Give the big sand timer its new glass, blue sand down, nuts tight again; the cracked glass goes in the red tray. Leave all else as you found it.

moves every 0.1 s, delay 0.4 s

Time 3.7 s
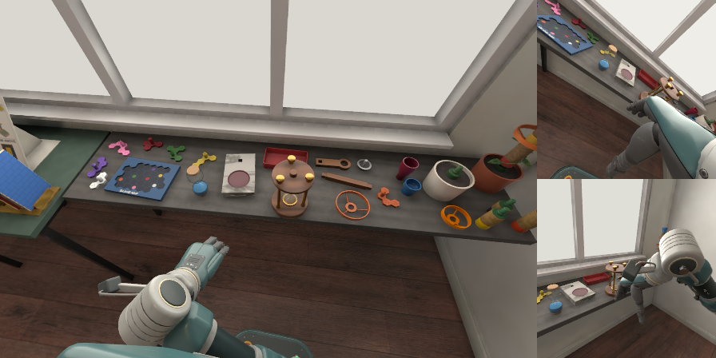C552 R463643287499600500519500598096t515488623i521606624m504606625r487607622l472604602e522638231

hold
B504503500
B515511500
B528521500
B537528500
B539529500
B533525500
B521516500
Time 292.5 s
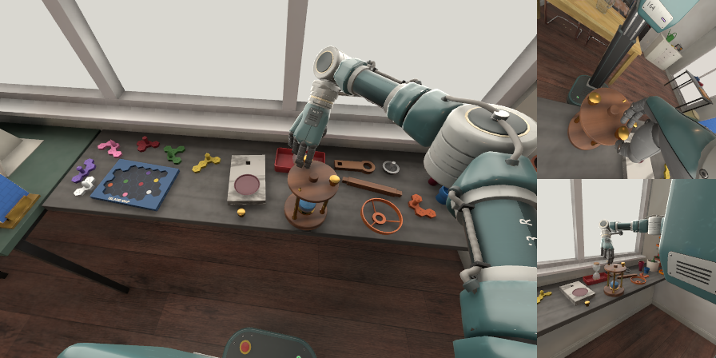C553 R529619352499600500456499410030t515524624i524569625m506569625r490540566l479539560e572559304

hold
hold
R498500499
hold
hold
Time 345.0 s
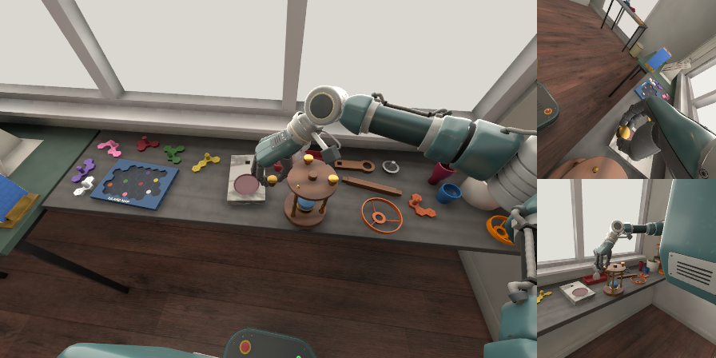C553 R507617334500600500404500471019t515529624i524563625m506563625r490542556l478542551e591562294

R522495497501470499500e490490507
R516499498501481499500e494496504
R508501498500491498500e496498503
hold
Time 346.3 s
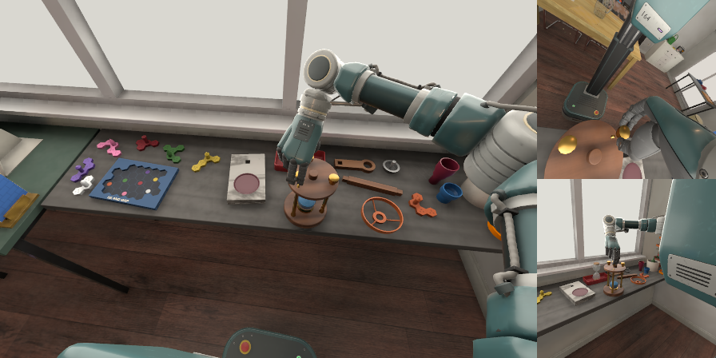C553 R521612333500600499453500412019t515529624i524563625m506563625r490542556l478542551e584557299

R500502500
R501504500
R501505499
R500505499
R499505499
R498505499t502511497r500501500
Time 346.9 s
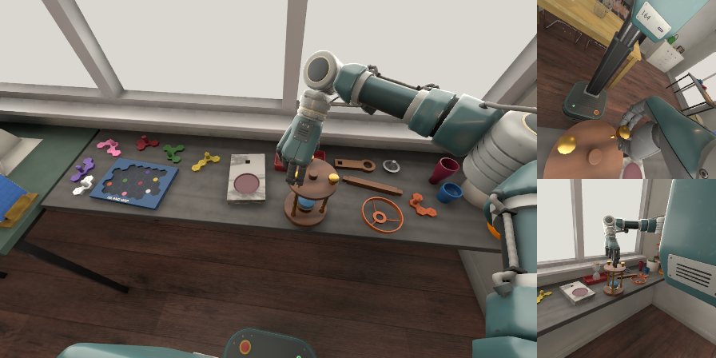C553 R521612333500600500453500412019t515529624i524563625m506563625r490542556l478542551e584557299

R498505499
R499505499
R499505500
R499505500
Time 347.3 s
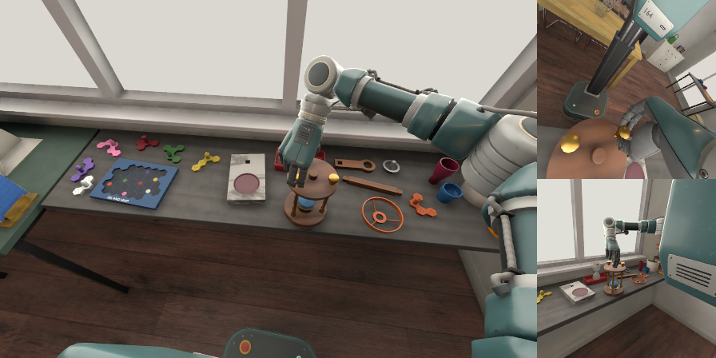C553 R522615333500600499453500412019t515529624i524563625m506563625r490542556l478542551e584559299

R499504499
R499500499
R500499499
hold
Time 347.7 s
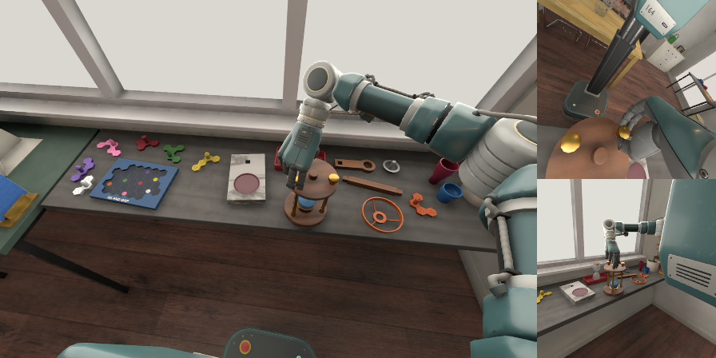C553 R522617333500600499453499412019t515529624i524563625m506563625r490543556l478542551e584560299

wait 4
R500500499500503500500
R500500499500508500500
R500501499500516500500
R500501500500525500500
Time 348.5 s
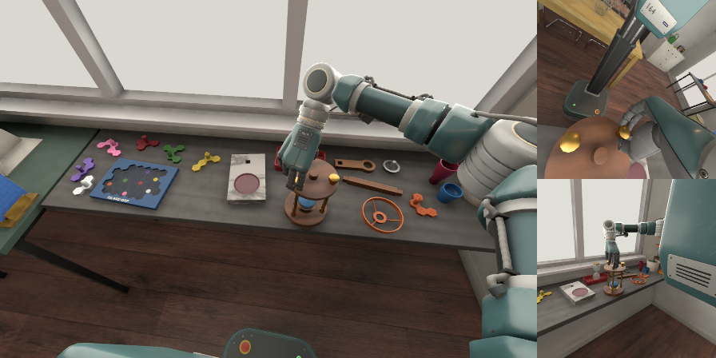C553 R522618333500600499453500412019t515529624i524563625m506563625r490543556l478542551e584560299

R500500500500535500500
R501501500500543500500
R501501500500547500500
R501500501500548500500
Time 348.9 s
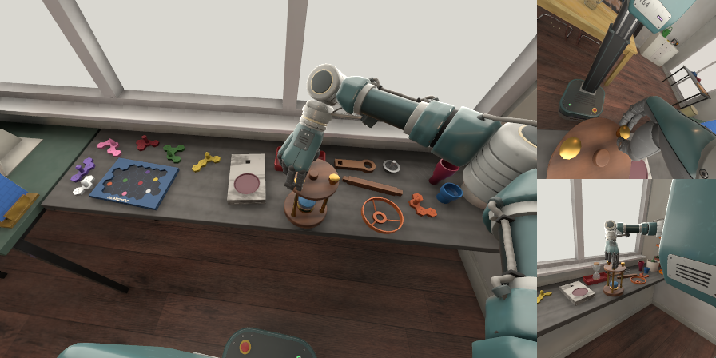C553 R522618333500600499439499421019t515529624i524563625m506563625r490543556l478542551e589561295

R501500501500548501500
R501501500500548501500
R501501500500548500500i498491498
R501501500500547500500
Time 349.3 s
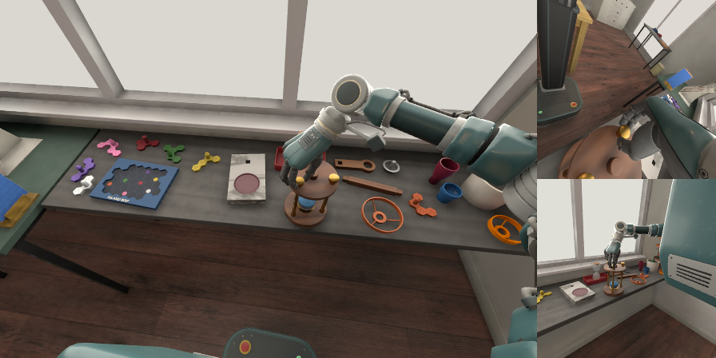C553 R522618333501600499404500473018t515530624i524563625m506564626r490543556l478542551e602562285

R501501500500547500500
R501502500500548500500t499509498
R501502500501548500500
R501501500501548500500
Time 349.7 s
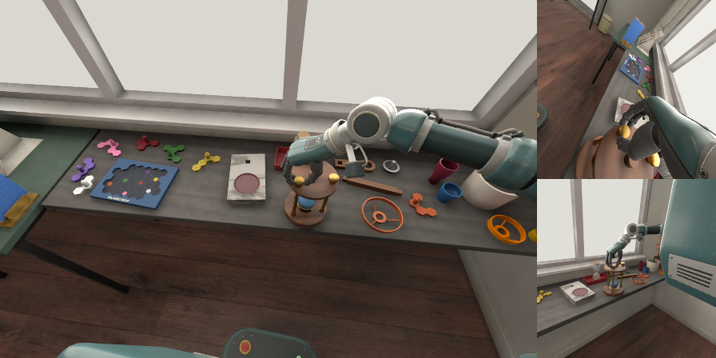C553 R521618333500600499409501542018t516530624i524564626m506563626r490543556l478542551e609556277

R501502500500548500500
R501502500500549499500
R501501500500549499500t499511497m500496499
R501501500500548499500
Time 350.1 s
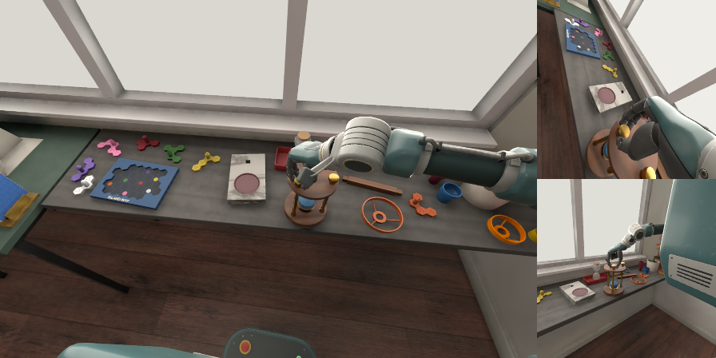C553 R521618333499600500457500590018t516530624i524563626m506562625r490543556l478542551e607558280

R501501499500548499500
R501501499500548499500
R500501499499548500500
R500501499499548500500
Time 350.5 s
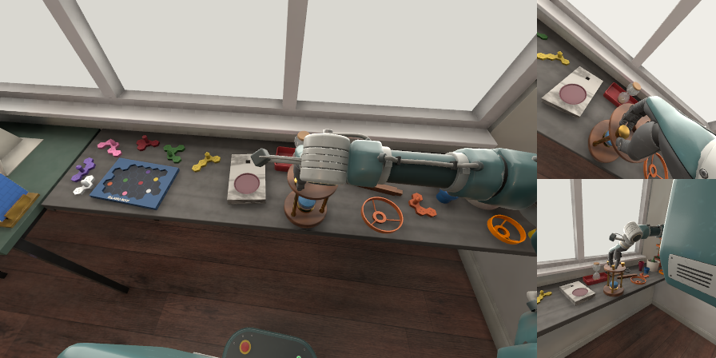C553 R522617334499600500527500596019t515528624i524562626m506561625r490543556l478542551e594564292

R500500499500547499500
R500499499500539499500t502513497i499495498m500497499
R500500499500529499500
R500500499500517499500
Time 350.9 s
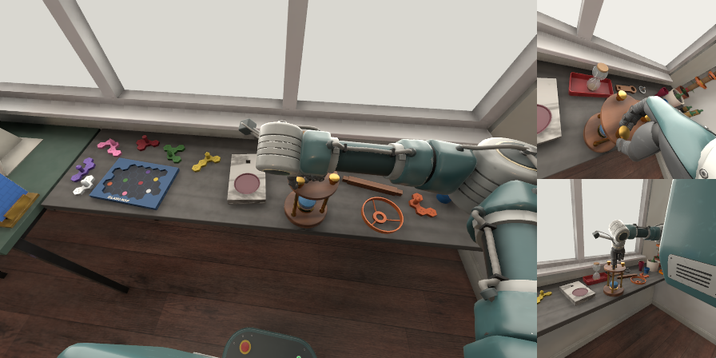C553 R522617333498600500583501556019t514528624i524561625m506561625r490543556l478542551e579564301

Rt504513497
hold
hold
R500500499500499500500t502507498i499497499m500498499e499490500
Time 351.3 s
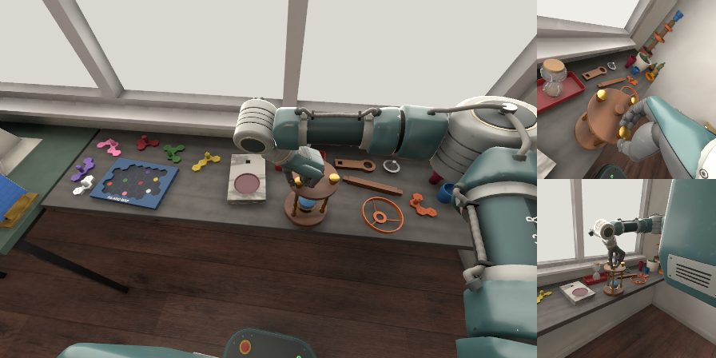C553 R522617333500600501600500508019t513528624i524561625m506562625r490543556l478542551e571555305

R499500499500498500500t500501500i500499500m500499500e499486500
R499500499500496500500t500499500i500501500m500501500
R499500499500492500500t500499500i500502500m500502500
R499500499500482500500t500498500i500502500m500503500
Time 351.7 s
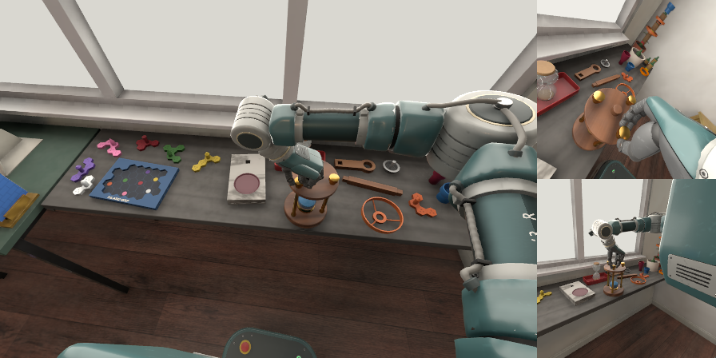C553 R522617333500600500600500506019t513528624i524561625m506562625r490543556l478542551e571553305

R499499499500472499500t500498500i500503500m500503500
R500499499500460499500t500496500i500506500m500506500r500499502l500499501e519486491
R500499499500450500500t501498500r500498506l501498505
R500500499500446500500t501500500r500499504l500499504e537484479
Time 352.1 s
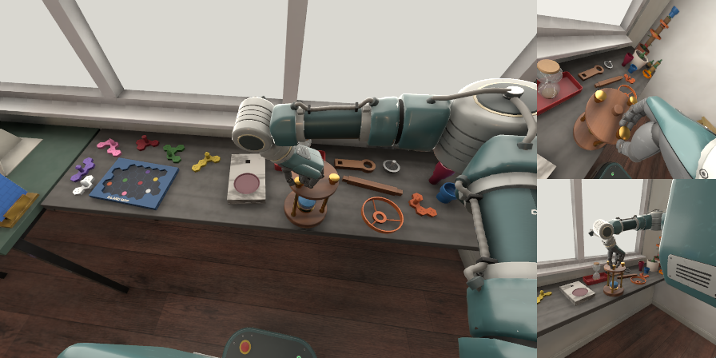C553 R522617333500600500599500513022t513526624i524562625m506563625r490543556l478542551e571550305

R499500499501446500500t501502500r500497504l501498504
R499499500501446500500r500498504l501498503e542492470
R499498500500446499500t501501500l501499503
R499498500500447500500e536494467
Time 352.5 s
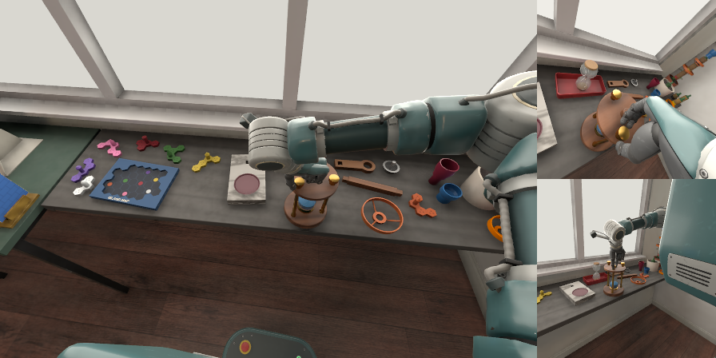C553 R522618333500600500569501572031t514522624i524568625m506569626r490541560l478540554e584544298

R499499500501449501500r500501502l500500501
R499499500501456501500l500500501e518490478
R499499500500465500500
R499498501500470500500
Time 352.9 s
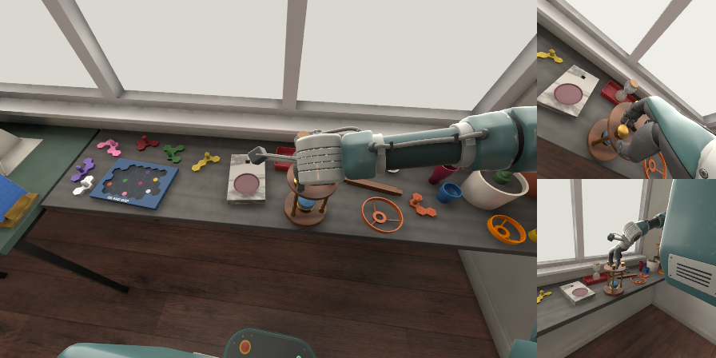C553 R522618333501600499495501600030t515524624i524569625m506570626r490539564l479538558e600540285

R499499501500471500500
R499499501501472500500
R499499500501473500500e507521499
R499499499500474500500e511538499
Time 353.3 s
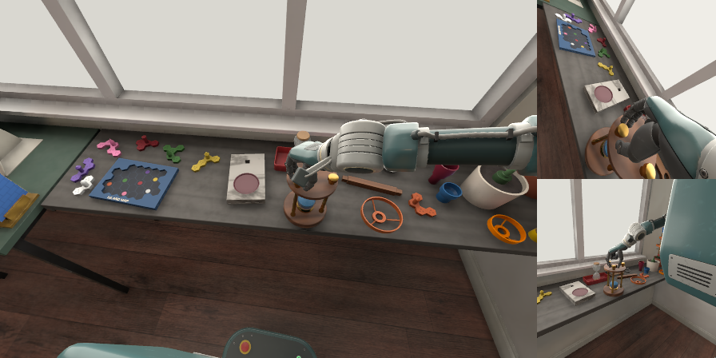C553 R521617333501600499438501578030t515524624i524569625m506570626r490540566l478539559e604535279

R499500498500471500500e507544502
R498500498500463500500e500550507
R498500498500457500500
R498500499500452499500
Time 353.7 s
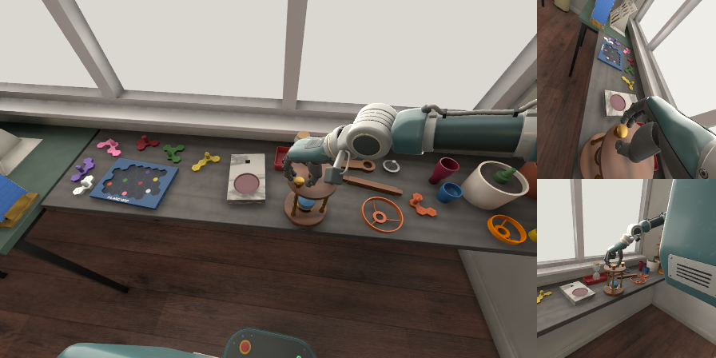C553 R522617333500600500412500547030t515524624i524569625m506570626r490540566l478539559e606542279

R497499499501448499500
R498500498501445500500
R499500498501446499500e461503530
R499500498501456499500e466496524
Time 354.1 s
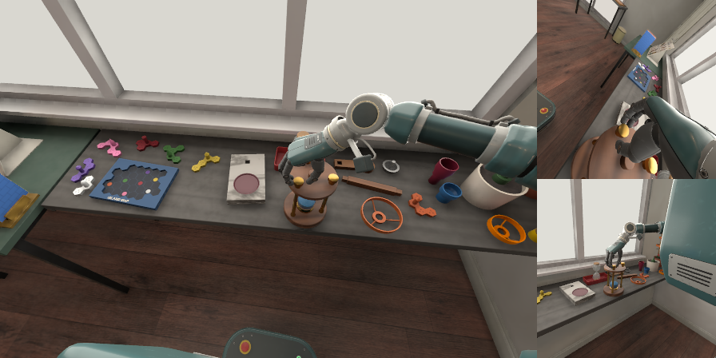C553 R521617333500600499400500492030t515524624i524569625m506570626r490540566l478539559e601558285

R498499499500469499500e474491517
R499500499500483498500
hold
R500499499501499499500
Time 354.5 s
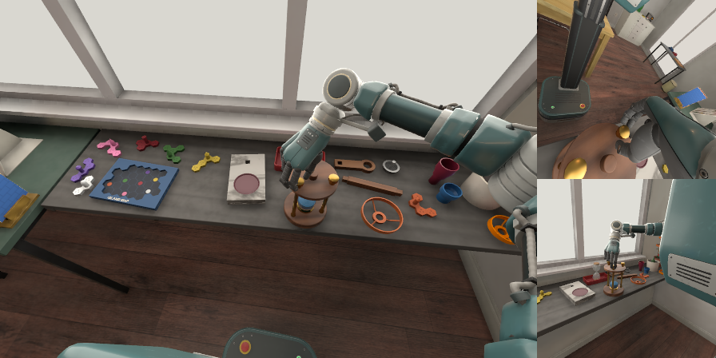C553 R521617333499600500435499424030t515524624i524569625m506570626r490540566l478539559e587560296

hold
R499500499500500500500t500502500i500499500m500498500
R499500500500501500500t500505500i500495500m500494500
R499500500500504500500
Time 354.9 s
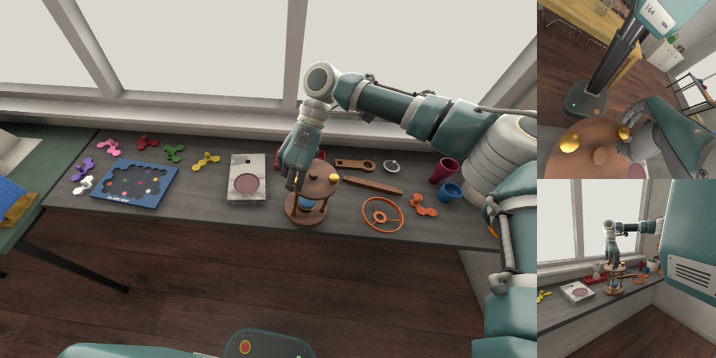C553 R522617333500600499453499412030t515524624i524569625m506570626r490540566l478539559e584558299

R499499499500513500500t500504500i500495500m500494500
R499499499500522500500t500504500i500495500m500499499
R500500500500533500500t500502500i500499500m500498499
R500501500500541500500t501506498i499498499m500496498r500500499
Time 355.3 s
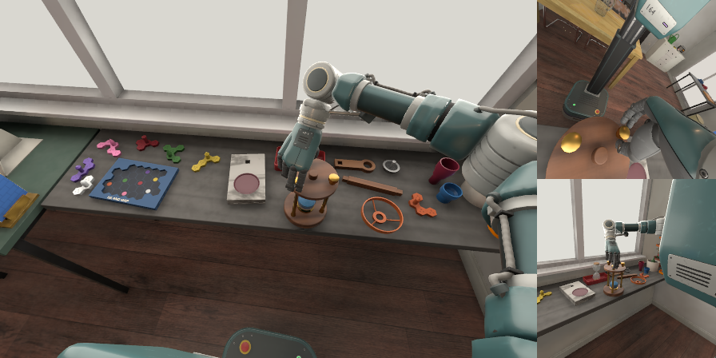C553 R522617333500600500452500412024t515527624i524566625m506566626r490540566l478539559e584558298

R500501500500545501500t502510497i499496498m500493497r500500497l501500497
R499501500500546501500t502510497i499495498m499492497
R500501501500547500500r500500497
R500501501500547500500t501508498r500500497l501501497
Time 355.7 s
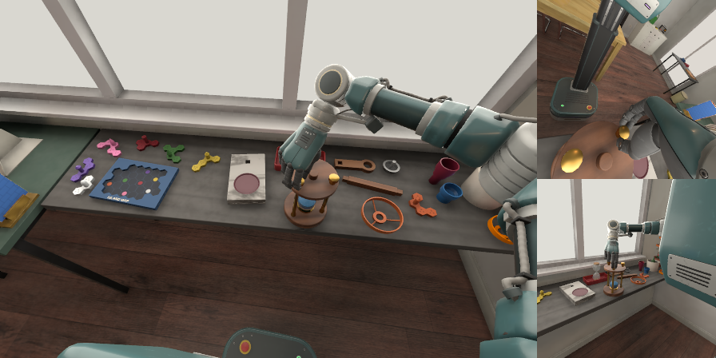C553 R522617333500600499422500437021t514529625i524564626m506565626r490540566l478539559e594559292

R500501501501546500500i499494499m500493498
R501501501501546500500r500500497l500501498
R501502500501545500500m500494498r500501497l500500498
R501502500500546500500
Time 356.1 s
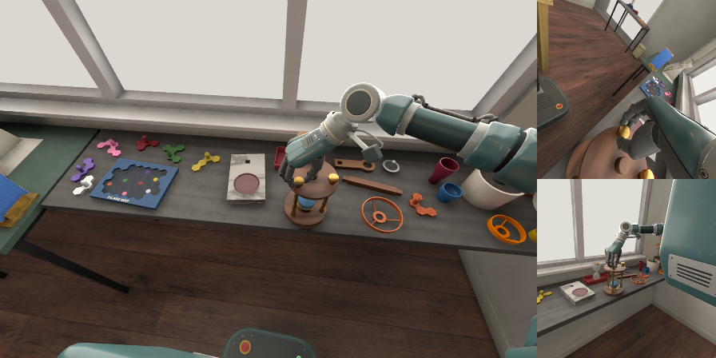C553 R521617333500600499400500502019t516531624i524564625m506565625r490540562l479539556e606557281

R500502500500547500500t498508498r500501498l500501498
R500502501500548500500
R501502501500547499500r500501498
R501502501500547499500
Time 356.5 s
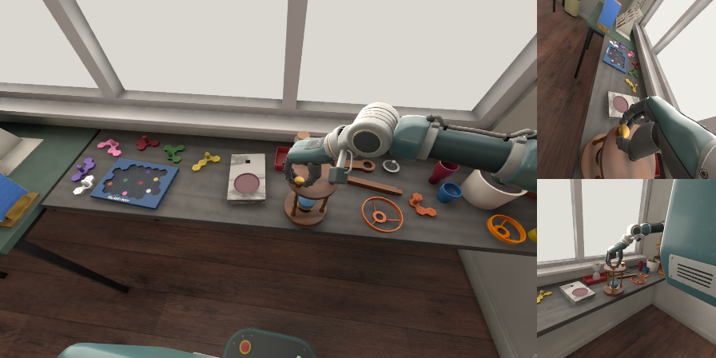C552 R521617333500600500418500557019t517531624i524564625m506564625r490540559l479540553e609552277

R501502501500547499500t499510497r499501499l500501499
R501502500500547499500
R501502500500547498500i499496499m500496499r500501499
R501502500499547498500
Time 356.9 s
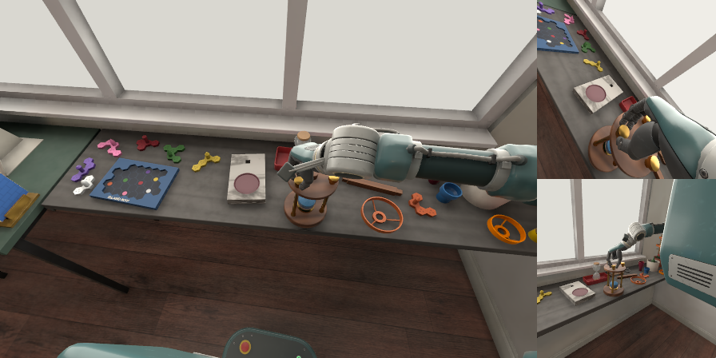C552 R521617333499600499482500598019t516530624i524563625m506563625r490542557l479541551e603556284

R501501499499547499500
R501501499499547499500
R501502499499547498500
R500501498499544498500
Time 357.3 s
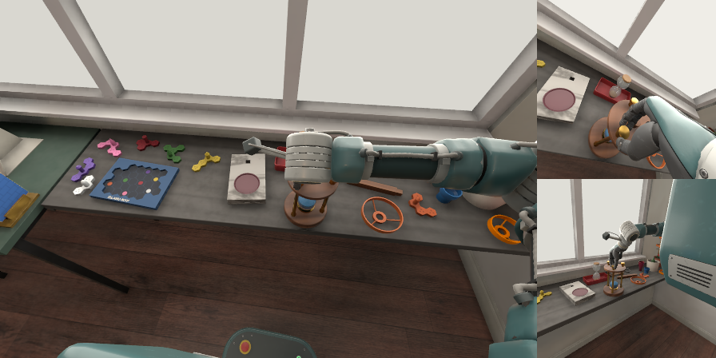C553 R521617334498600500549501587019t515529624i524562625m506563625r490543556l478542551e589562296

R500500498500536499500
R500500499500525499500
R501500499499512499500
hold
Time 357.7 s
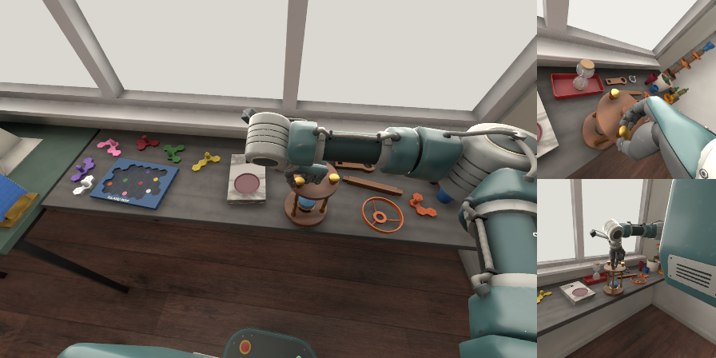C553 R522617334499600500594501535019t514528624i524562625m506563625r490543556l478542550e575558304

hold
R500500499t501507498i500499499m500498499
R499500499500498499500t500502500i500499500m500499500e496486501
R499500499500495499500t500499500i500501500m500501500e499485500
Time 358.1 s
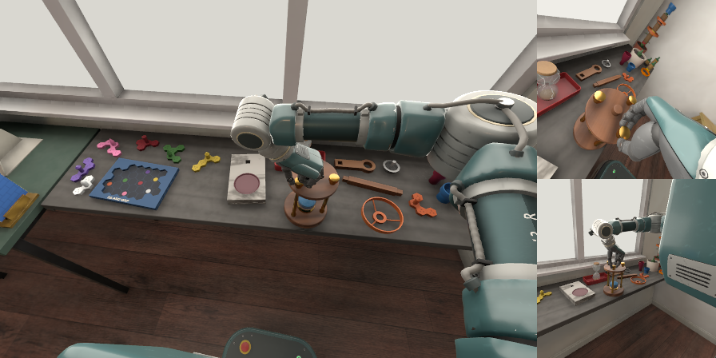C553 R522617333500600501600500506019t514528624i524562625m506563625r490543556l478542550e571554305

R499500498500492500500t500499500i500502500m500502500
R499500499500483500500t500498500i500502500m500502500
R500500499500471499500t500498500i500503500m500503500
R500500499500459499500t500497500i500503500m500503500e521484490
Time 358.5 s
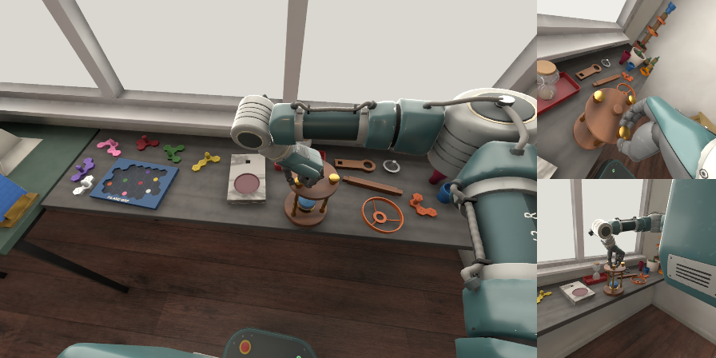C553 R522617334500600501600500508020t513527624i524562625m506563625r490543556l478542550e571551305

R500499499500450500500
R499499499500447499500e534485481
R499500499501446499500t501501500i500502500m500502500r500498504l500499503
R499500500500446500500t501501500i500502500r500499504e544492470
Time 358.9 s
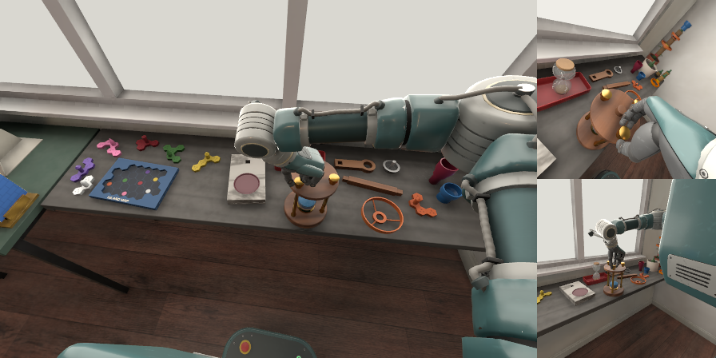C553 R522617333500600500592500540026t514525624i524565625m506566625r490543556l478542550e576547302

R500499500500446500500r500498507l501498506
R499499500501447500500i500501500l500499503e537495467
R499499499501449500500r500500504
R499499500500456500500r500500502l500500502e519489478
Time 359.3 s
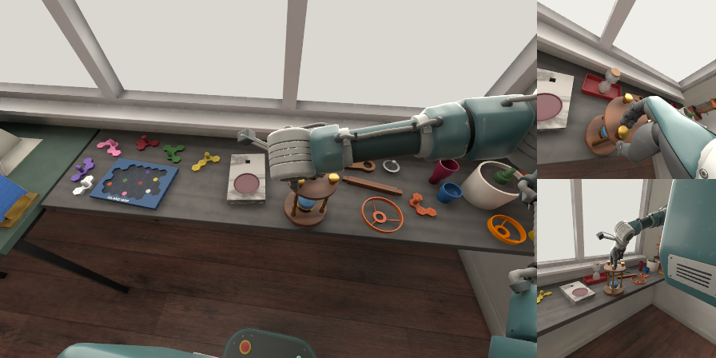C553 R521618333500600500535500594029t514524624i524567625m506569625r490542558l478541552e592542292

R499499500500465501500r500500502
R499498501500470501500
R500499501500471500500r500500501l500500502
R499499501501473500500
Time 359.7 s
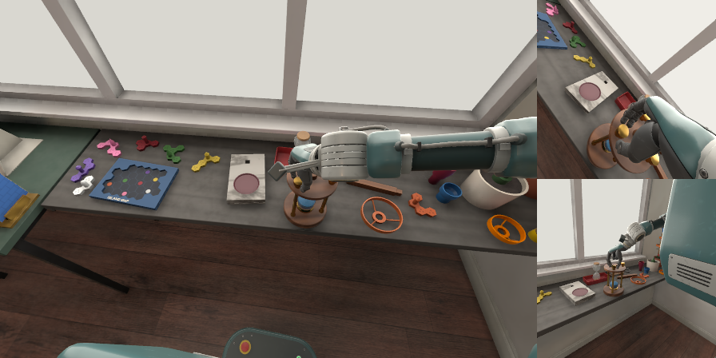C553 R521618333501600500459500591030t514524624i524569625m506569625r490541564l478540556e603538281

R499499501501474500500l501500501e505518500
R499499499500474500500e509536500
R499500498500472500500e508543501
R498500498500465499500e500549507
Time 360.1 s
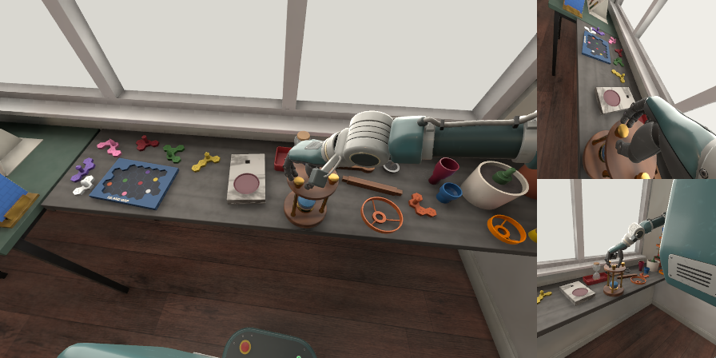C553 R521617333500600499423500564030t514524624i524569625m506569625r490540565l478539559e604534279

R498500498500457499500
R498500498500452500500
R498499499501448500500
R498500498501446499500
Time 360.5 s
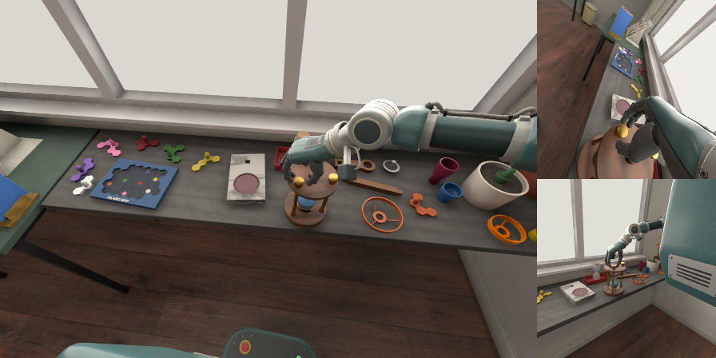C553 R521617333500600500404500527030t514524624i524569625m506569625r490540566l479540559e606551280

R498500498501446499500e460504531
R498500499500454499500
R499501499500467499500e474492517
R500501499501482499500
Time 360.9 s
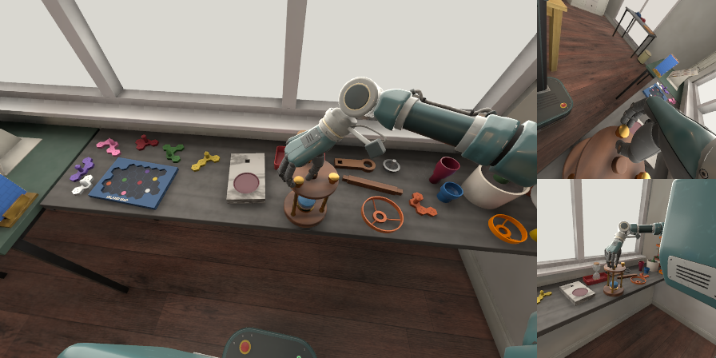C553 R521616333499600500410499456030t514524624i524569625m506569625r490540566l479540559e595559291

R500498499501493499500
hold
hold
Rm500499500
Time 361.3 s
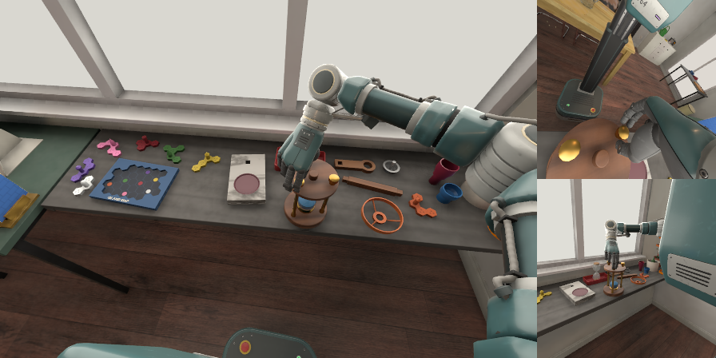C553 R522616333499600499451499413030t514524624i524569625m506569625r490540566l479540559e585557298

R499500500500502499500t501504500i500496500m500495500
R499500499500504499500
R499500499500511500500t500504500i500496500m500495500
R499500499500521500500t500504500i500496500m500495500
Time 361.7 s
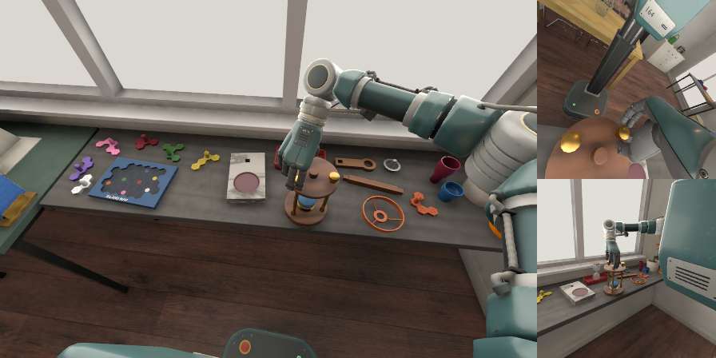C553 R522616333500600500454499411030t514524624i524569625m506569625r490540566l479540559e584556299

R500500500500532500500t500499500i500496500m500499500
R500501500500541501500t501500500i500501500m500498499
R500501500500545501500t501505499i499499499m500496498
R500501500500546500500t501510498i499497499m500494498r500500497l500500498
